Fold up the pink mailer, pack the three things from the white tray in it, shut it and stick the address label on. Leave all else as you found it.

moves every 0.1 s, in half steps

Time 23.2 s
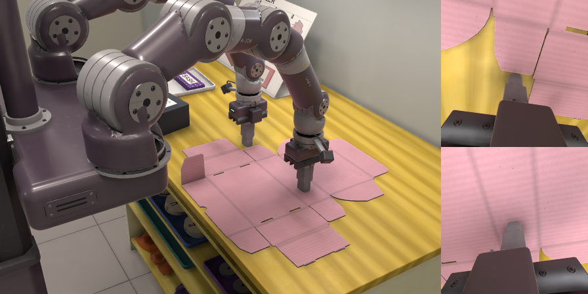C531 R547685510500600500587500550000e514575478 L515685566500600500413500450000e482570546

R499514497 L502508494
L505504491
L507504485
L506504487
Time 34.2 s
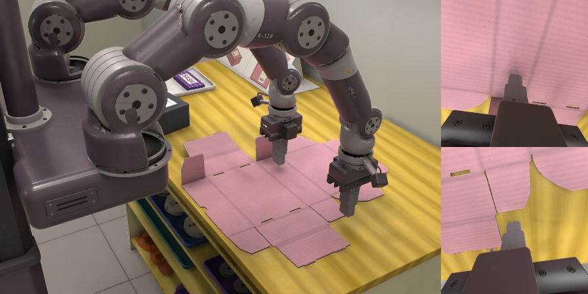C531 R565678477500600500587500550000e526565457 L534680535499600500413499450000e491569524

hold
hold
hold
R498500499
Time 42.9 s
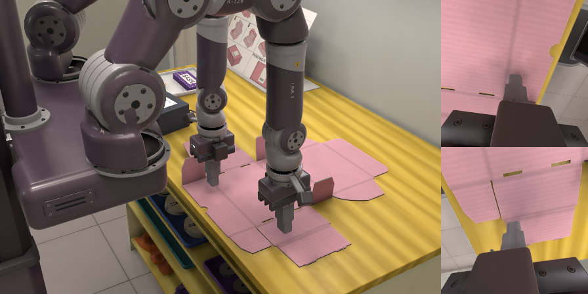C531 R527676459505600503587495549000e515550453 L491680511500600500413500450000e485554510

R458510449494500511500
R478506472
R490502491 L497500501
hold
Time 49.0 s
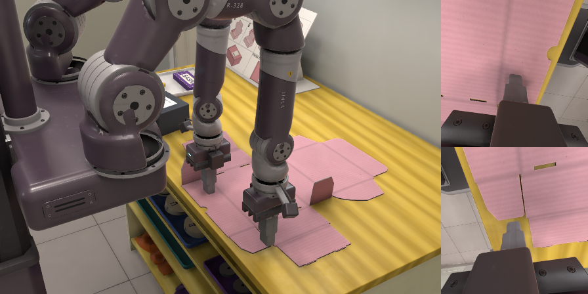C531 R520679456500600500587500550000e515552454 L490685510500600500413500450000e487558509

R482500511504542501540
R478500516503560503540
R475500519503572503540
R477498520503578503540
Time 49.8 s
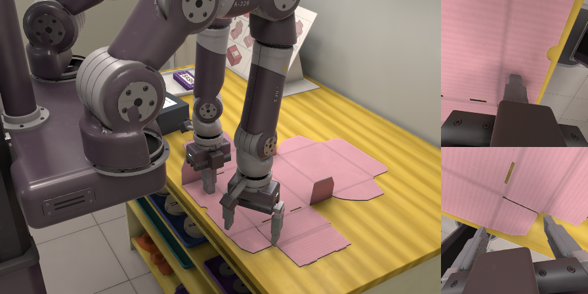C531 R512679462499600505590503457093e516552462 L490685510500600500413500450000e487558509

R498498512505576504500
R501500511503564503500
R502500507501550503500
R501500503502528501500
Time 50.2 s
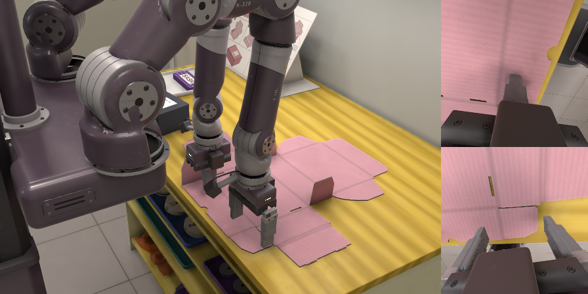C531 R512679465501600508553506416093e516552464 L490685510500600500413500450000e487558509

hold
R500498500
hold
R500502500
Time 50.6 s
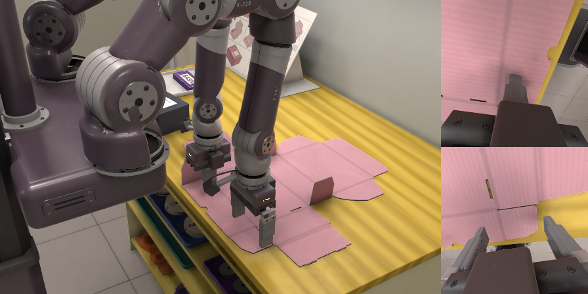C531 R513679465501600508550507414093e516552464 L490685510500600500413500450000e487558509

R500514500
R502526501
R501528503
R499522502
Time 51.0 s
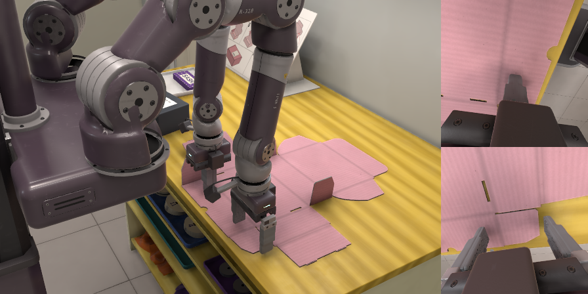C531 R513683465501600508550507414093e518557465 L490685510500600500413500450000e487558509

R497512503
R496506505
R493506508
R492504512
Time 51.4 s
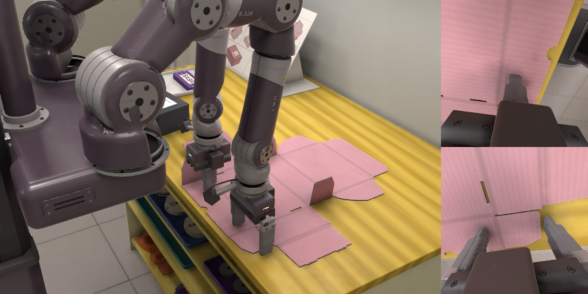C531 R513685466502600507550505414094e517558466 L490685510500600500413500450000e487558509

R493504510
R496502507
R496494505
R496486505
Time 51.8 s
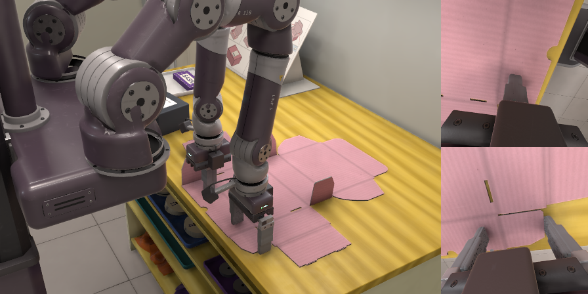C531 R512684467502600507550505414094e516558467 L490685510500600500413500450000e487558509

R496480505
R496476507
R495474509
R494472511
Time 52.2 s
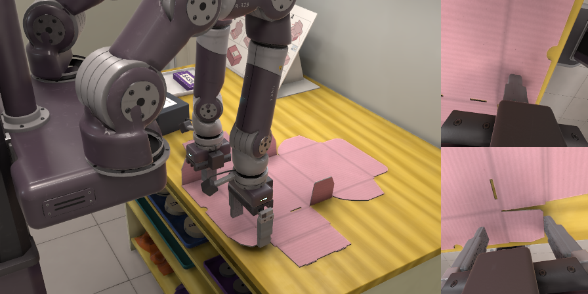C531 R512680467502600507550506414094e515553467 L490685510500600500413500450000e487558509

R492472512
R491474514
R494484511
hold
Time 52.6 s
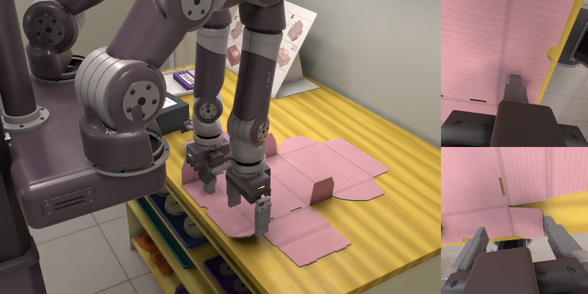C531 R510675469502600507550506414094e512548467 L490685510500600500413500450000e487558509

hold
R501510496
R505520491
R506522487
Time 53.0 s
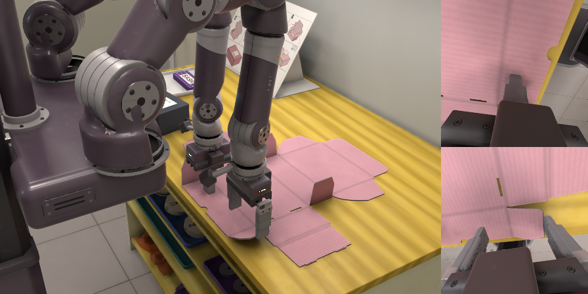C531 R511677468502600508550506414094e513550467 L490685510500600500413500450000e487558509

R513516485500500500500 L500512500
R536498478492502499500 L506494502
R563484474486502498500 L516476501
R576488480489500501500 L536470499
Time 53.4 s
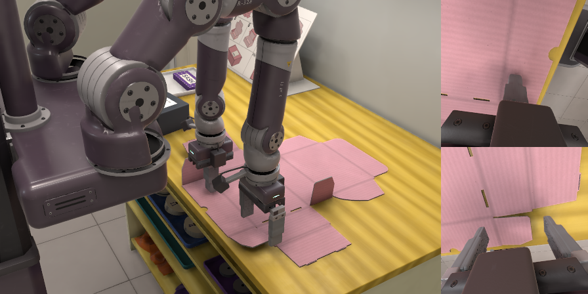C531 R519677464502600503550501413093e517550462 L492683511500600500413500450000e486556509

R582498486494500504500 L556476497
R587506490498500508500 L572488498
R588506493499500508500 L580496498500500500540
R573506494504500508500 L580498498500500500540
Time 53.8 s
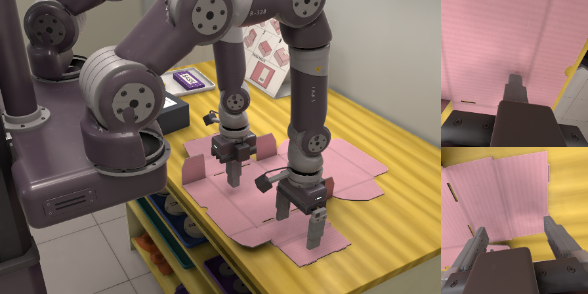C531 R538678461496600500550502413093e525553454 L507680510500600500413500450000e488555509

R552504494506500506500 L575500497500500500540
R528500496 L558506497501500498539
L536512499
L515510500
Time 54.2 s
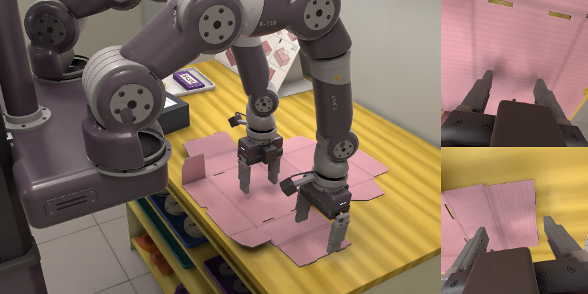C531 R546679460493600504550507414093e528555450 L519681510500600500413500450070e490561508

R497498501500500500500
hold
hold
hold
hold
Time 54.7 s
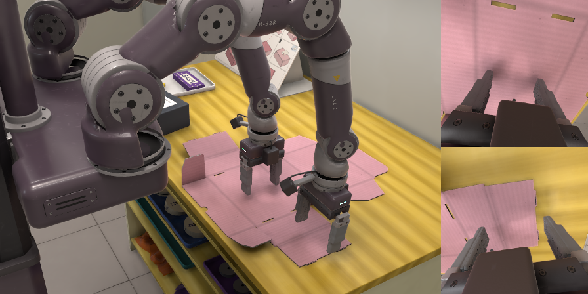C531 R546679461493600504550507413093e528555450 L521682510500600500413500450070e490561508

R496500501
hold
hold
hold
R496512501 L497510501
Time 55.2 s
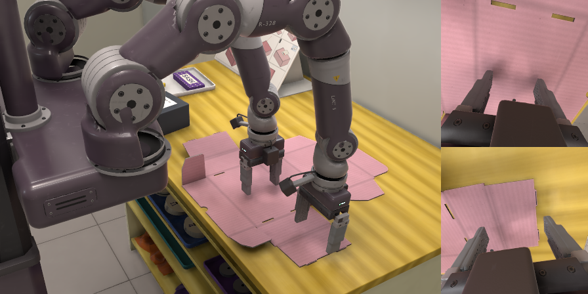C531 R546679461493600504550507413093e528556451 L521682510500600500413500450070e490561508

R496526501 L497522501
R496526501 L497524501
R495520503 L498518499498498499500
R497512503
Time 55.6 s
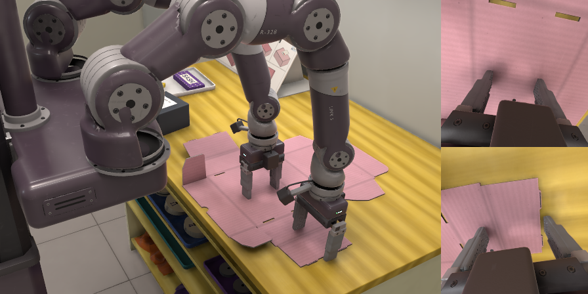C531 R545685461493600503550507413093e529561451 L521685510500600500413500450070e491564508

R498506506 L496516501
R497504510
R493504515500498500500
R494502513
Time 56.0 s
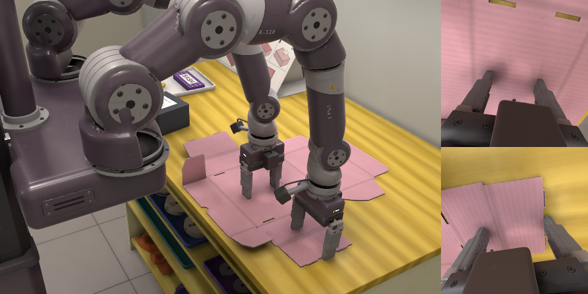C531 R544685462494600502550504413094e529561453 L521685510500600500413500450070e491565508

R498500508
R498492506
R498484508
R496478507
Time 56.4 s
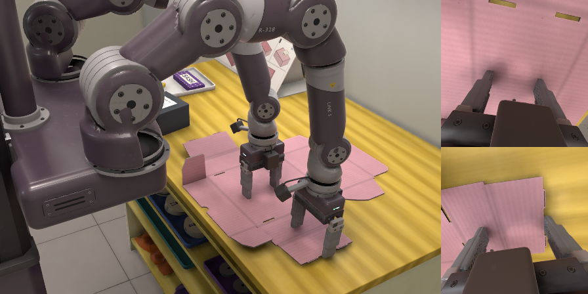C531 R544683462494600502550505414094e528560453 L521685510500600500414500450070e491565508

R495474509
R494470511
R491468514
R488468517
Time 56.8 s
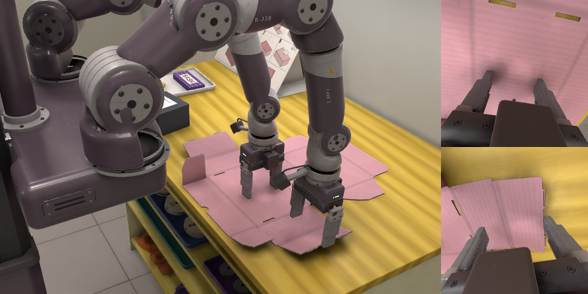C531 R544678463494600502550505413094e526554454 L521685510500600500414500450070e491565508

R488468519
R486472523
R486474525
R486480523
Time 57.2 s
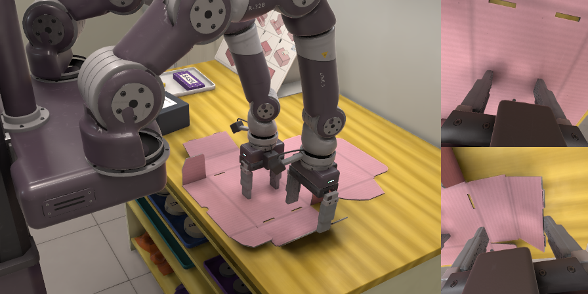C531 R541671468494600502550505413094e523549456 L521685510500600500414500450070e491565508

R488488519
R497502503
R509518486
R514528477
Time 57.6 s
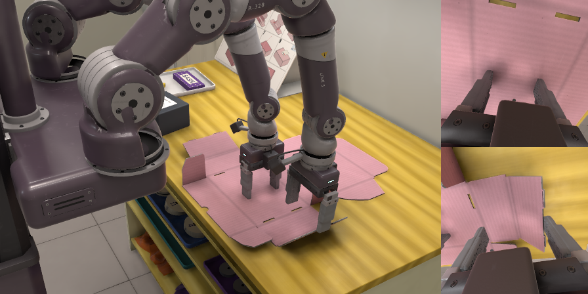C531 R542672466494600502550505414094e523549456 L521685510500600500414500450070e491565508

R514530475
R514522475
R514512475
R507504483
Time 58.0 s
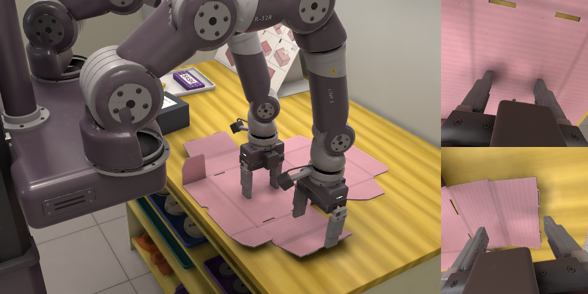C531 R545677462493600503550506414093e527553452 L521685510500600500414500450070e491565508

R502500494
hold
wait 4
R502500501
hold
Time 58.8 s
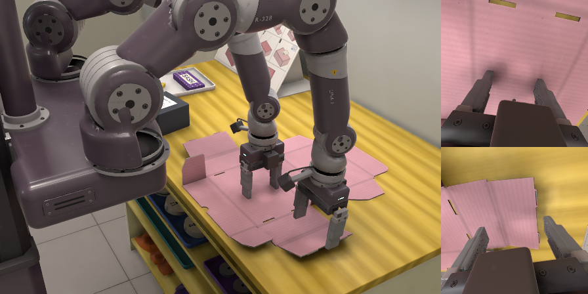C531 R545677461493600503550506414093e527554451 L521685510500600500414500450070e491565508

R500498500
hold
hold
R491496495499480497460
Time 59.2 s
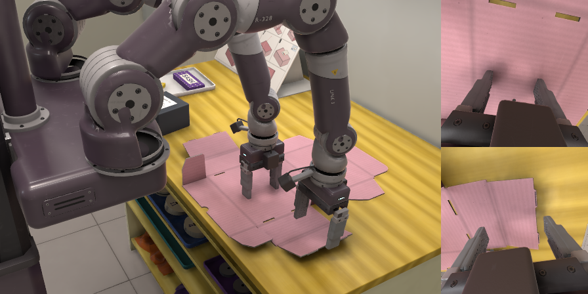C531 R545677461493600503550506414093e527554451 L521685510500600500414500450070e491565508

R484492491500458494460
R477490486499440491460
R472490483497428491460
R465494485498422493460
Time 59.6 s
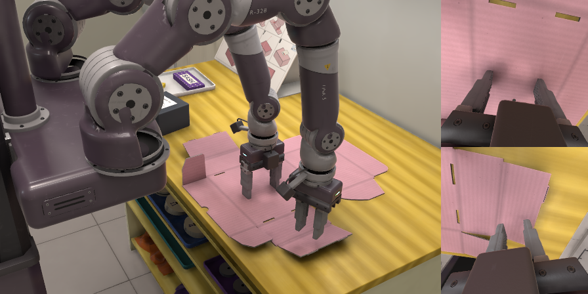C531 R540675458499600500582501443016e525550451 L521685510500600500414500450070e491565508

R461496485499422496484
R456498486501422498500
R456500488500422500500
R457502489499422502500
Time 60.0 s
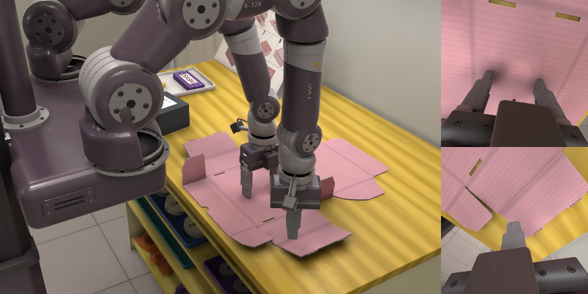C531 R531674455501600500600499500000e523548451 L521685510500600500414500450070e491565508

R460506487497424501500
R464516488498434499500
R469522492500450500500
R480514496500474500500
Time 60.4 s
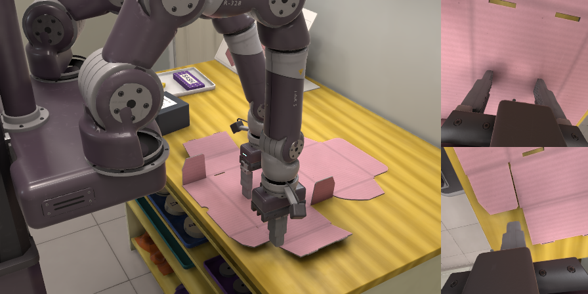C531 R523678453500600500588500548000e515551449 L521685510500600500414500450070e491565508

R494504498500492500500
hold
hold
R497514503
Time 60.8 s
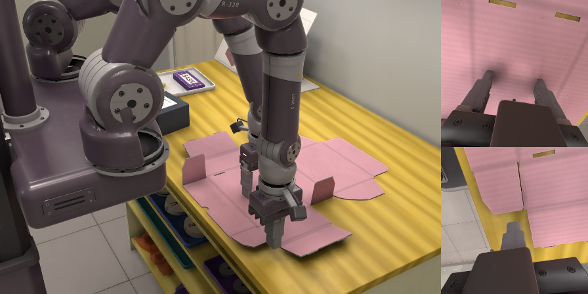C531 R523678452500600500586500551000e515552449 L521685510500600500414500450070e491565508

R494526506500502500500
R494526506
R496518507
R495504509
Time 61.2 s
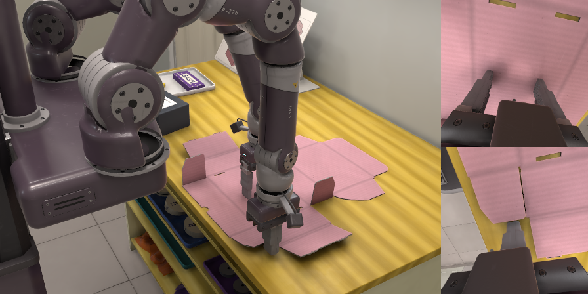C531 R522684454500600500586500551000e514557450 L521685510500600500414500450070e491565508

R493490510
R492478512
R491470514
R489468520504500493500
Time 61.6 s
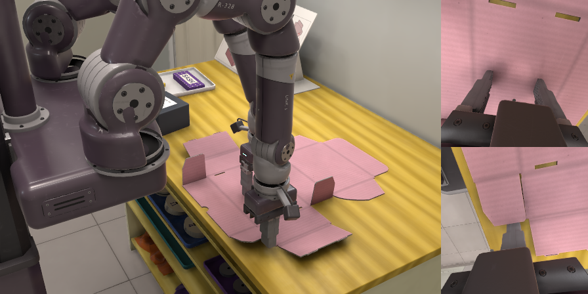C531 R520679456500600500586500550000e512553452 L521685510500600500413500450070e491565509

R486470523509500486500
R483472526518500483500
R480476529524500483500
R478482535526498485500
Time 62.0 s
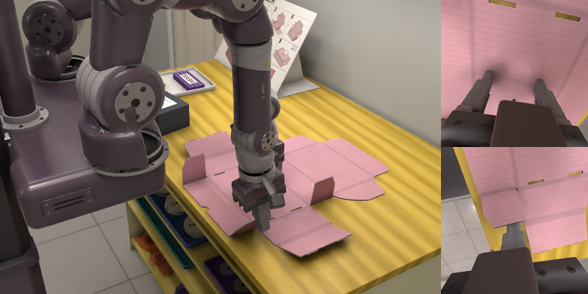C531 R517673461513598512585483549000e500548449 L521685510500600500413500450070e491565508

R475488538525498487500
R473496544521498492500
R473506546514500496500
R473514544
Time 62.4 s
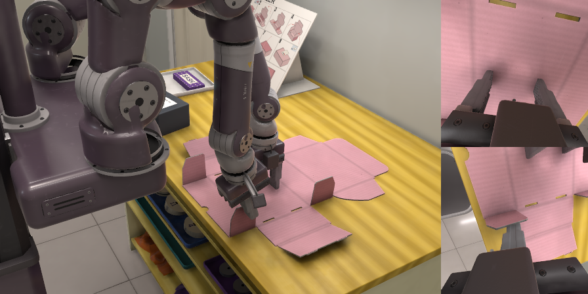C531 R513672469520595525583470547000e496548452 L521685510500600500413500450070e491565508

R475520540
R481528534e495528541
R484532531e499532535 Le504514501
R486534523
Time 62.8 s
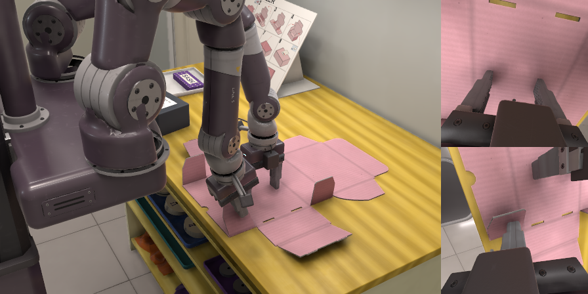C531 R507678478520594526583469546000e493554460 L521685510500600500413500450070e491565508

R491530516
R493520508
R497506501
R509472484494500500500
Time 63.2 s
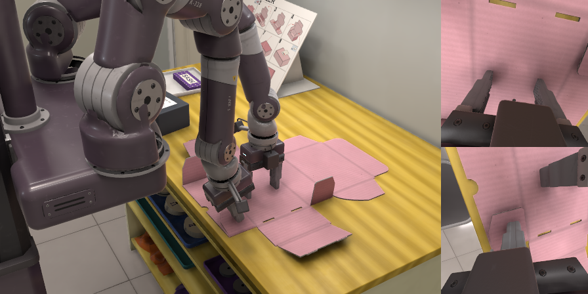C531 R506683480520594527583469546000e493559463 L521685510500600500413500450070e491565508

R519442466487500500500
R520444450485502500500
R518464438484502499500
R498484434484502503500
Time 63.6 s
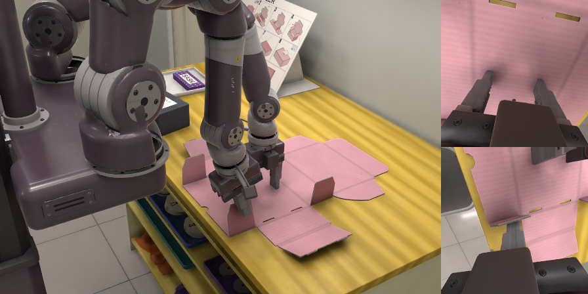C531 R510672470521596517584473548000e494547456 L521685510500600500413500450070e491565508

R474500437485502508500
R454514454482500515500
R445524476482500524500
R455528504484500524500
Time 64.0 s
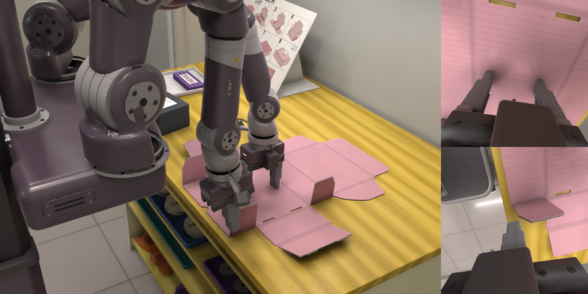C531 R503674461512599507586486550000e495548457 L521685510500600500413500450070e491565508

R471524524488500519500
R485514520493500510500
R498504508499500504500
hold
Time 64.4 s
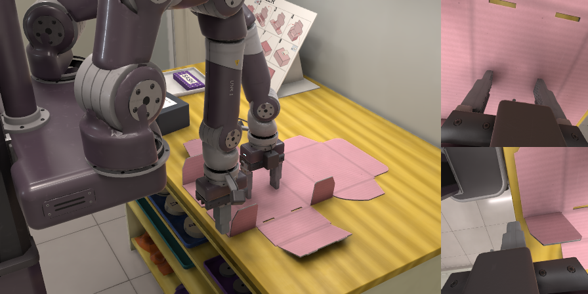C531 R497678464500600499586500550000e494551461 L521685510500600500413500450070e491564508

R500498500
hold
R502500501
R511498506 L494518498
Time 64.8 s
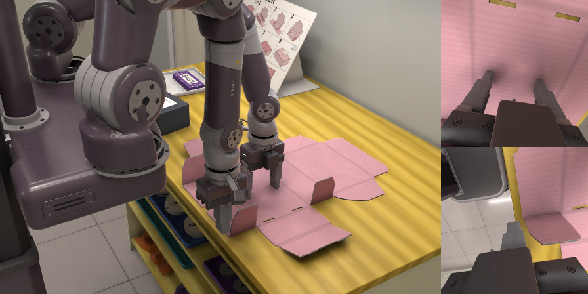C531 R497678464500600500586500550000e494551461 L521685510500600500413500450070e491565508

R520494511 L494522498
R517488512
R514482509
R517476512
